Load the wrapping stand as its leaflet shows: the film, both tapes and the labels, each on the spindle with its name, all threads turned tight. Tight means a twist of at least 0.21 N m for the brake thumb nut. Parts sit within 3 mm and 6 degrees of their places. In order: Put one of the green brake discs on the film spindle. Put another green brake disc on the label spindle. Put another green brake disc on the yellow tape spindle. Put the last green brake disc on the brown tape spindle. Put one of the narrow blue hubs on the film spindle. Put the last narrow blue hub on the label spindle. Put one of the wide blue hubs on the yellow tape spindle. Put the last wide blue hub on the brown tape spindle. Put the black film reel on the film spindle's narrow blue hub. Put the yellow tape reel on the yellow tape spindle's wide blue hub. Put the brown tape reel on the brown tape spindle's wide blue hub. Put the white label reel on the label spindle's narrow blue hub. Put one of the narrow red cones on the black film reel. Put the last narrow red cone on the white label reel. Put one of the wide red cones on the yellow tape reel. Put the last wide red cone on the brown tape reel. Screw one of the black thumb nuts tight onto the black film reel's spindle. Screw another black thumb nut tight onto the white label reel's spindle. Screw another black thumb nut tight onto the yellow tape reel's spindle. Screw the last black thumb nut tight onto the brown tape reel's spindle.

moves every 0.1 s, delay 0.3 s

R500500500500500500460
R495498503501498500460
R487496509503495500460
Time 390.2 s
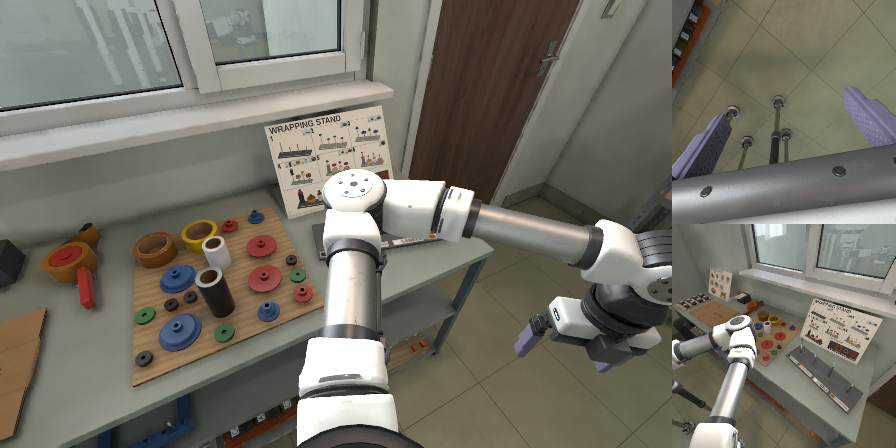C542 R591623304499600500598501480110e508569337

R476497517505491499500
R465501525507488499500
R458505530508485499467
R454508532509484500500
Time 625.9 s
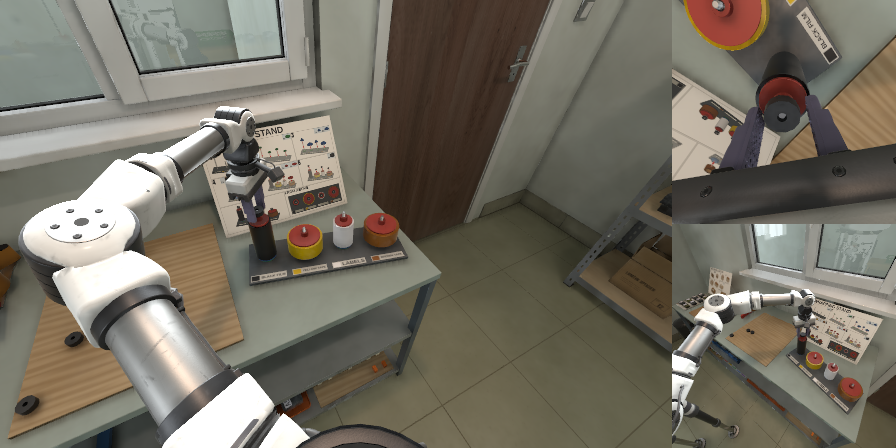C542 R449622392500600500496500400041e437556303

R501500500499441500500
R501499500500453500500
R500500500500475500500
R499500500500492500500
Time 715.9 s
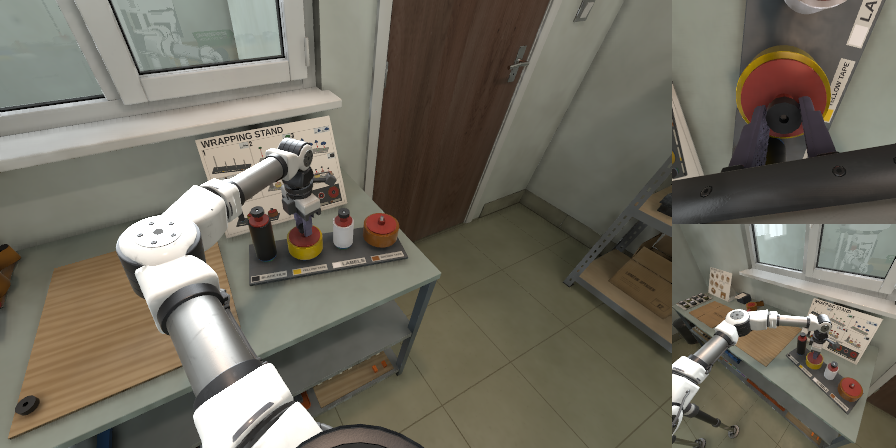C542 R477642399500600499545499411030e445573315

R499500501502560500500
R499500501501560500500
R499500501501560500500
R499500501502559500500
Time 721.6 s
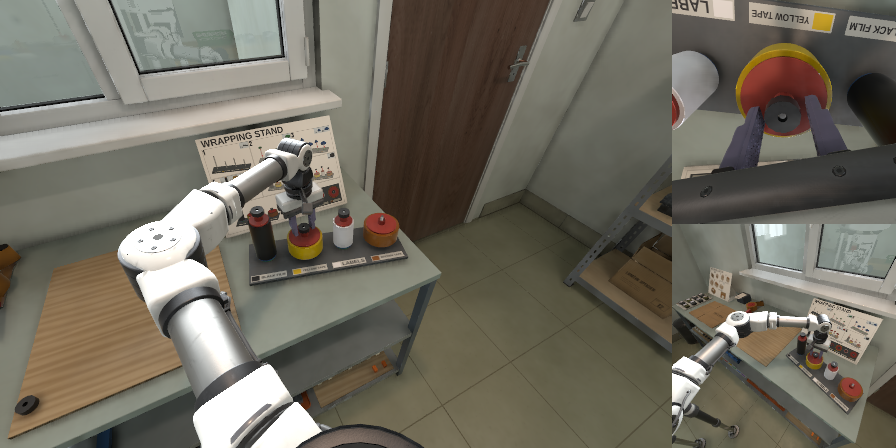C542 R477642399501600500428500431041e444575315

R500500500500441499500
R500500500499441499500
R499500500499440499500
R500500500499440500500
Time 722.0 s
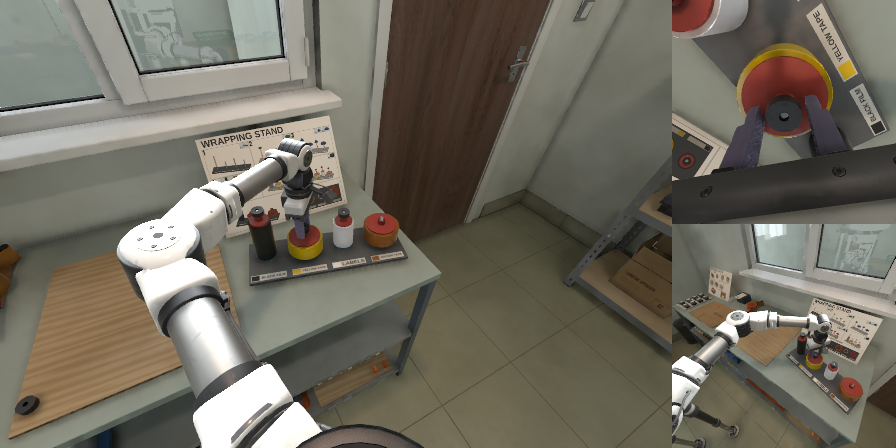C542 R477643399500600500502500400041e444575315

R501500500499453500500
R501500500499475500500
hold
hold
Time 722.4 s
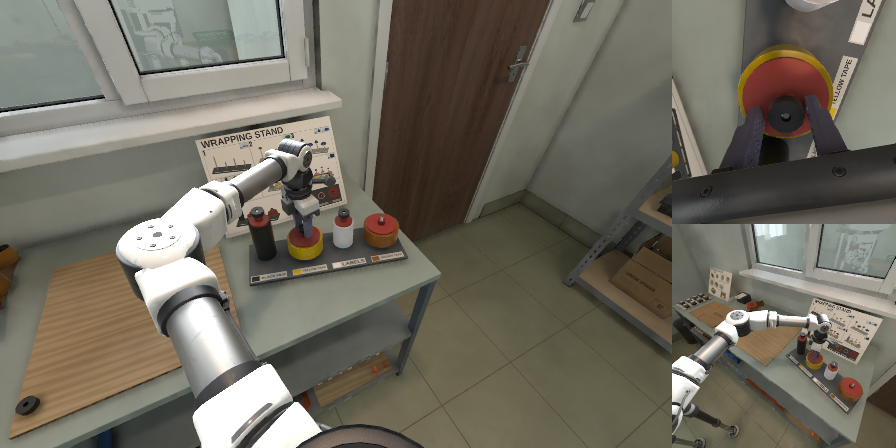C542 R477643399500600500571500430041e445574315

R500500500500500500494
hold
hold
hold
hold
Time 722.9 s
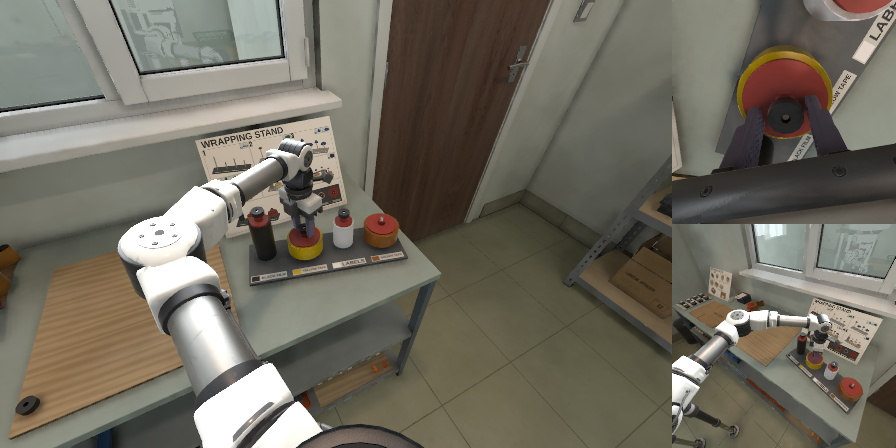C542 R477643399500600500576500435041e445573315

R500500500500500500494
hold
R498500501501500500494
hold
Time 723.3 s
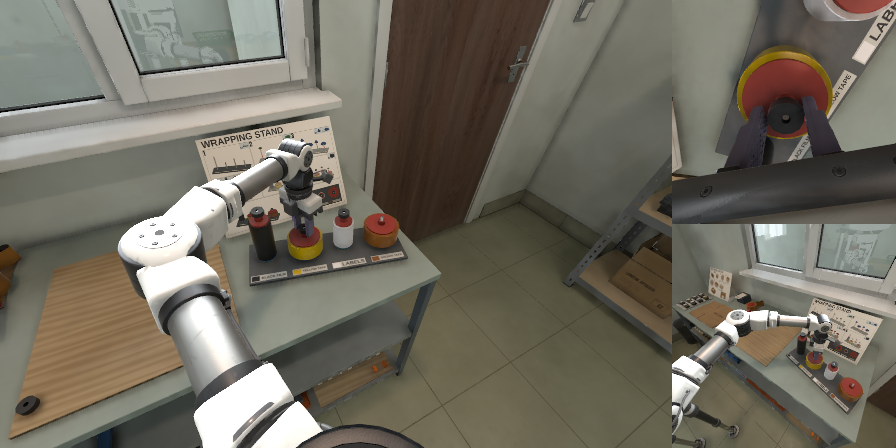C542 R477643399500600500576500435031e445573315

R498500501500500500494
R498500501500512500500
R498500501501534501500
R498500501501552501500
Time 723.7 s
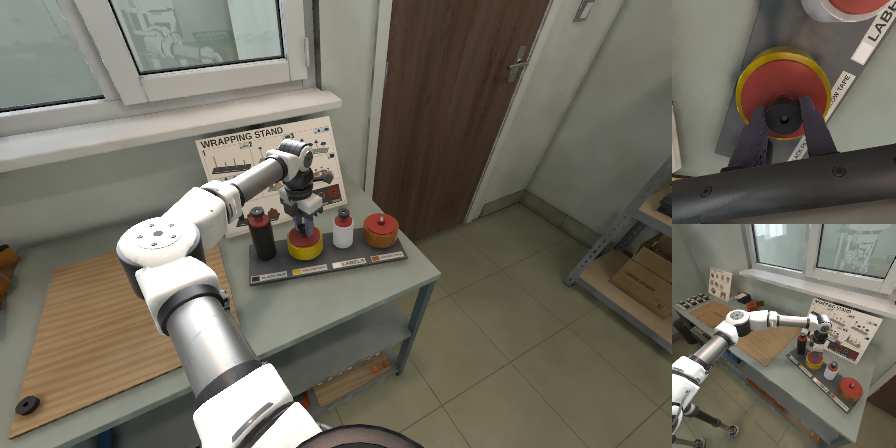C542 R477643399500600500576500435030e444574315

R498500501501559501500
R498500501501560501500
R498500501502560501500
R498500501502560501500
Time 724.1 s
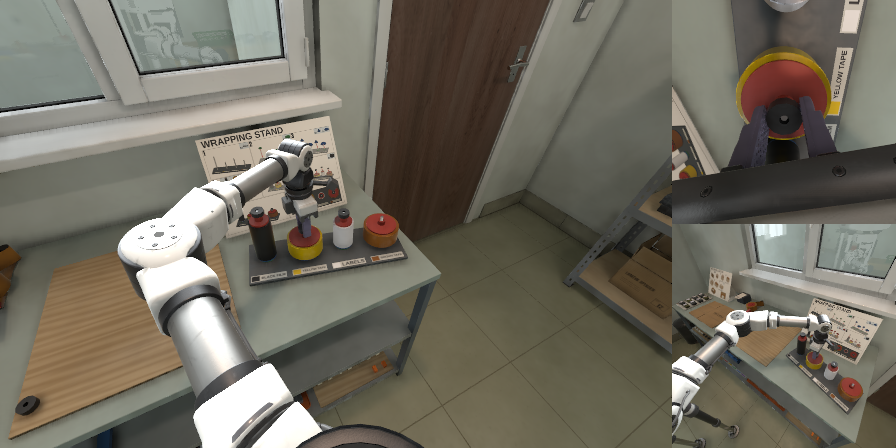C542 R477643399500600499526499404030e445574315

R498500501502560500500
R498500501502560500500
R498500501502560500500
R498500501502561501500
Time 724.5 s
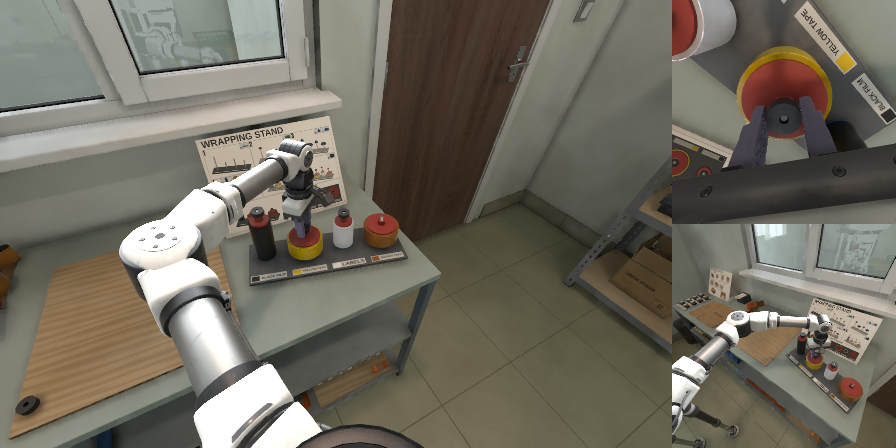C542 R478643399500600499447499415030e445575315

R498500501502561501500
R498500501502560500500
R498500501501560500500
R498500501501560500500
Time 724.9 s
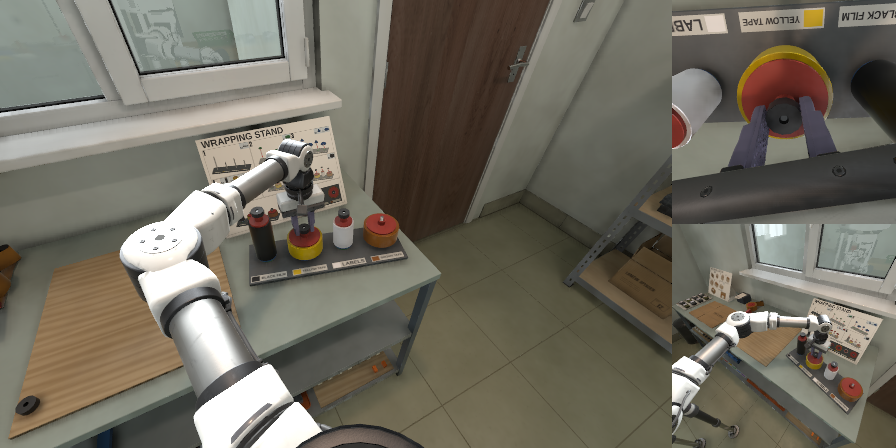C542 R477643399500600499402500481030e444576315

R498500501501560500500
R498500501502560500500
R498500501502560500500
R498500501501560501500
